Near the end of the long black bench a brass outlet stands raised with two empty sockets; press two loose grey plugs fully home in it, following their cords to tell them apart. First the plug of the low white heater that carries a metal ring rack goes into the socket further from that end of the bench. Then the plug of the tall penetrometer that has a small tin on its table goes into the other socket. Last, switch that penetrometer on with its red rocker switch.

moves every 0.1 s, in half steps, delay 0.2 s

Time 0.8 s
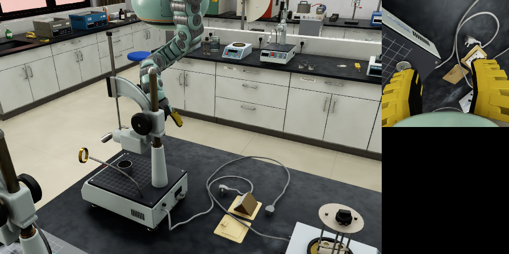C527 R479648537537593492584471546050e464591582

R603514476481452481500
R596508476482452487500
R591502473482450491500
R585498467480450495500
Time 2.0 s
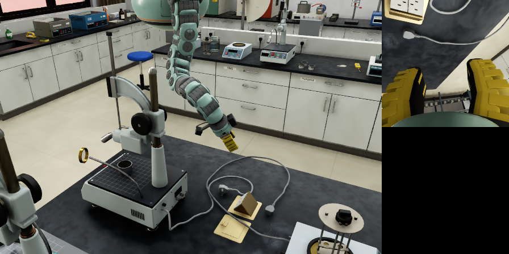C527 R538649514549586516488489599048e488602543

R571464445480452514500
R569458448479454515500
R567452451479456515500
R560448459481458516500
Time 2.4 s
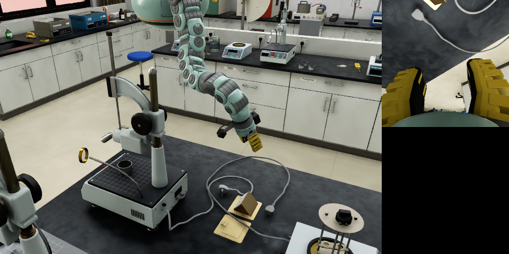C527 R553642502534592519453499588048e507594525

R551448465484462516500
R542450474486466515500
R533452480487472513500
R527456486490476513500
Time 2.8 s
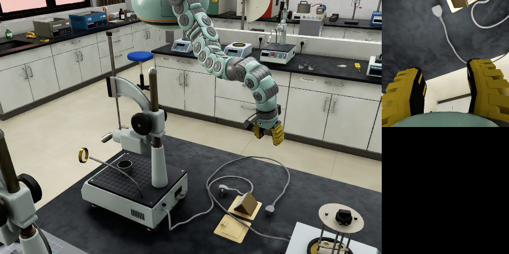C527 R566631493518597515428503570048e528580517

R520464491491482511500
R513474494494488506500
hold
R500498500
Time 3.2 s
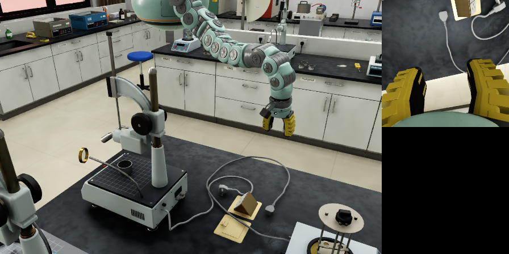C527 R571622490507599510417501556048e541568516

hold
hold
R500502500
R500508500e503504499
R500516500e502514501
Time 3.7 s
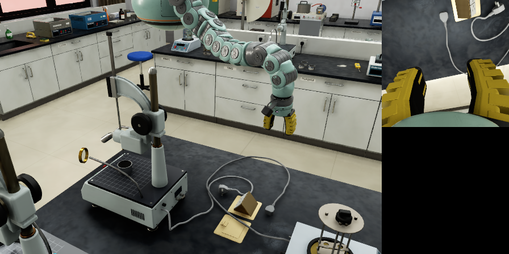C527 R571622490507599510417500556048e541568516

R500526500e502524501
R500532500e500532500
R502538501e500538500
R500546500e500542500
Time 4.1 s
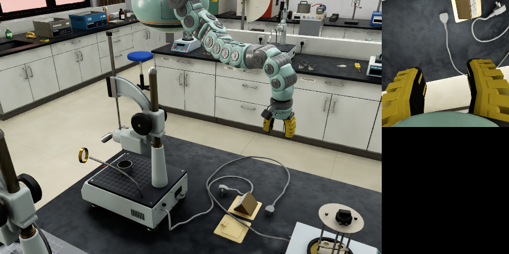C527 R571625490507599510417500556048e541570516

R497550501e502542501
R498546499e500542500
R500540500e500540500
R500538500e501538498
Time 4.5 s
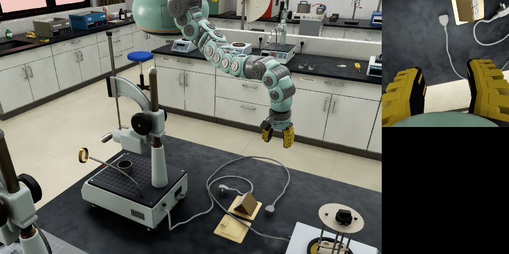C527 R571635490507599510417500556048e542579516

R502532501e501536498
R500532500e501534498
R499534497e501534498
R500536500e500538500
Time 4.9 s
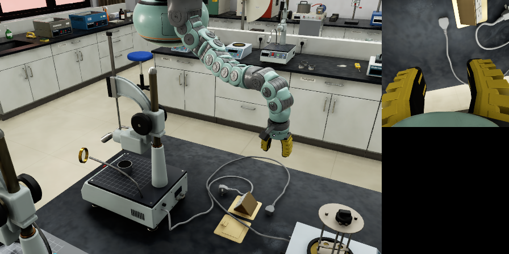C527 R572644491507599510417500556048e541589516

R502538501e502540501
R500544500e503542499
R500546500e501544498
R500538500e500540500
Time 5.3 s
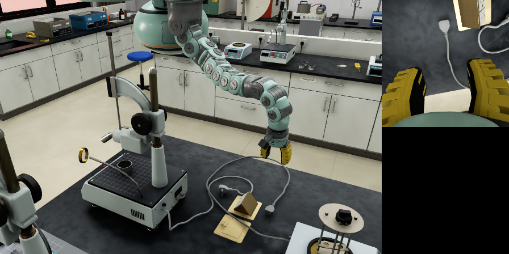C527 R572651490507599510417500556048e542596516

R500538500e500542500
R500544500e500544500
R500544500e501542498
R500538500e500540500
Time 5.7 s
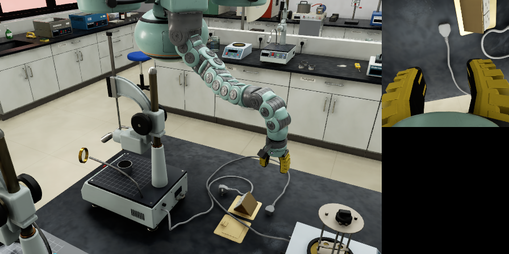C527 R571661490507599510417500556048e541605516

R500540500e500542500
R499540502e500542500
R500540500e501540498
R500540500e501538498
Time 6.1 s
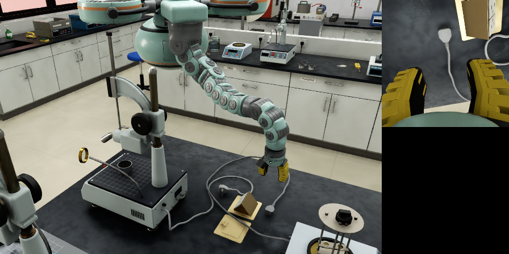C527 R571670490507599510417500556048e541614516

R500534500e501534498
R500530500e501534498
R498534499e501536498
R500540500e503538499
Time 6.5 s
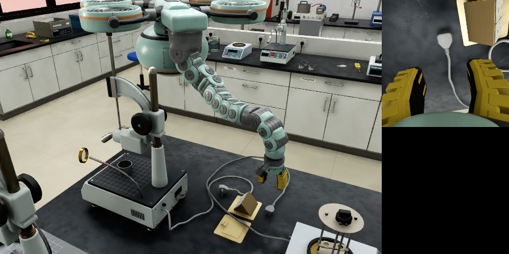C527 R572678491507599510417500556048e541622516

R500540500e503540499
R502544501e501544498
R500540500e501540498
R498538499e500538500
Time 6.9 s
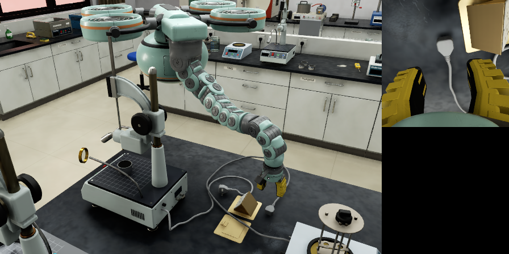C527 R571686490507599510417500556048e542630516

R500536500e500540500
R502534501e500540500
R502528501e501536498
R500522500e501526498
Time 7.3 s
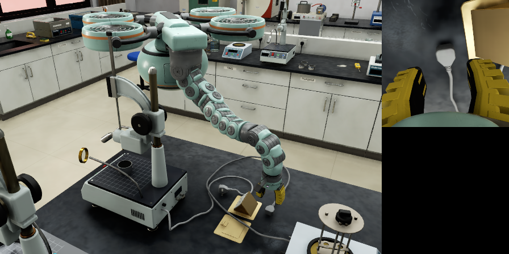C527 R571695490507599510417500556048e541639516

R500514500e501514498
hold
hold
hold
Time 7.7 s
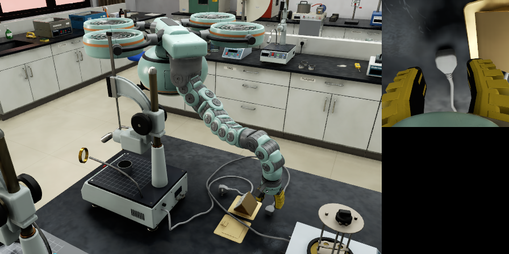C527 R572699490507599510417500556048e541645516

hold
hold
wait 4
R504518509
R508536519
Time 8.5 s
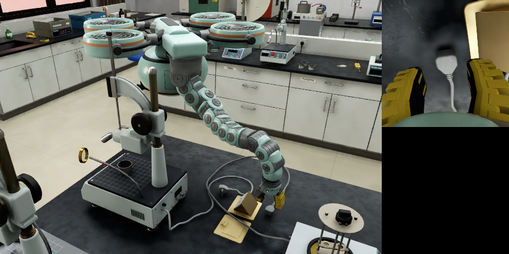C527 R572700490507599510417500556048e541645516

R508544519
R505540510499500502500
R505530503
R503524502
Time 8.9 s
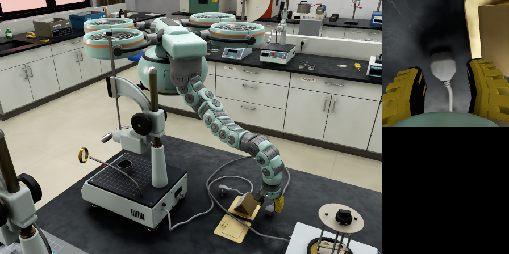C527 R573707493506599511417499556048e542648518

R500514500
hold
hold
hold
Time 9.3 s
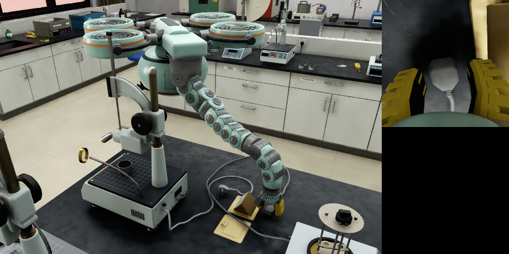C527 R573711494506599510417500556048e544649519

R500502500500500500469
hold
hold
hold
hold
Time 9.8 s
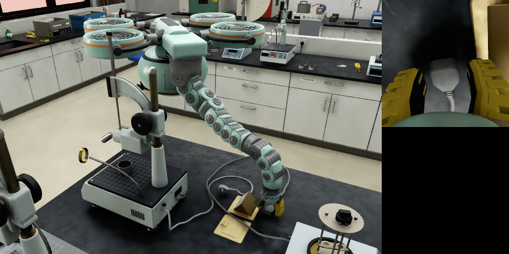C527 R573711494506599510417500556046e544649519

hold
hold
hold
R499502502
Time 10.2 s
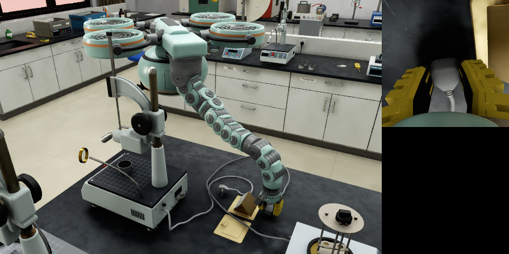C527 R573711494506599510417500556031e544649518

hold
hold
R499492502504510498500
R499482502509518496500
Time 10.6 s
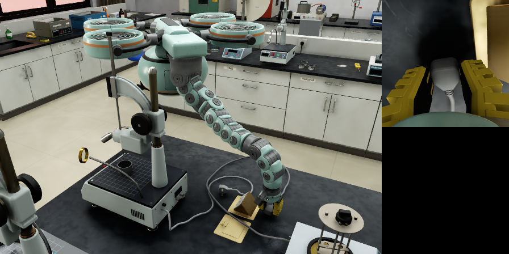C527 R573711494506599510417500556031e544649519

R499470497511526493490
R501462498514534492500
R499462502520540491500
R500458500521544489500
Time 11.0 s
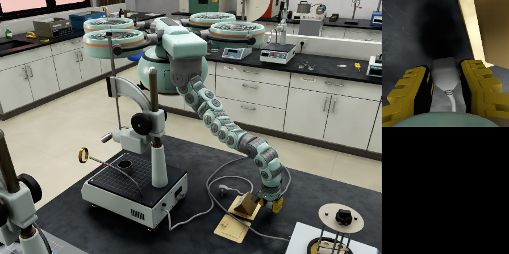C527 R573706494512598515427499568030e541648517

R499458502523548488500e463492484
R496460502523550488500e456496488
R492462505523550488500e448504490
R486468503523548488500e439510493
